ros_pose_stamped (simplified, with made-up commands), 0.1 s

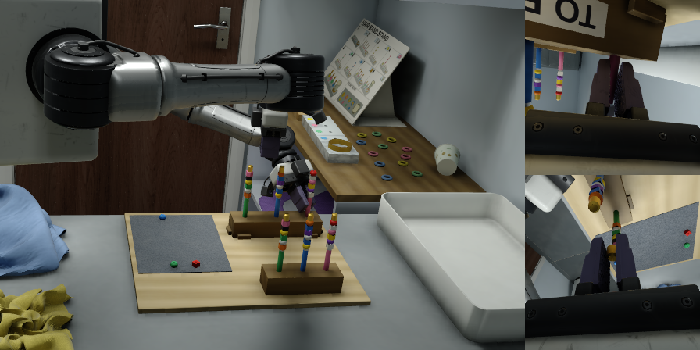R 527 115 219, 0 0 -100, -36 -93 0, 11. L 638 112 79, 13 -80 -58, 99 16 0, 10. Base. Camera -179 -1295 831, 41 82 -39, 91 -40 11
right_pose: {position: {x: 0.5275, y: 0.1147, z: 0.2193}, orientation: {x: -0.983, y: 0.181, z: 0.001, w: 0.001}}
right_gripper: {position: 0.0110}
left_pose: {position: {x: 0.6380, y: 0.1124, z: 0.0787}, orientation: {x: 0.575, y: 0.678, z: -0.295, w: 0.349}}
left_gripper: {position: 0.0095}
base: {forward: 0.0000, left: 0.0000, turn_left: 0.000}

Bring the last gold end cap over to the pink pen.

right_pose: {position: {x: 0.5801, y: 0.1089, z: 0.2143}, orientation: {x: -1.000, y: 0.029, z: -0.004, w: 0.001}}
right_gripper: {position: 0.0072}
left_pose: {position: {x: 0.6376, y: 0.1120, z: 0.0773}, orientation: {x: 0.576, y: 0.679, z: -0.294, w: 0.347}}
left_gripper: {position: 0.0052}
base: {forward: 0.0001, left: -0.0001, turn_left: 0.000}
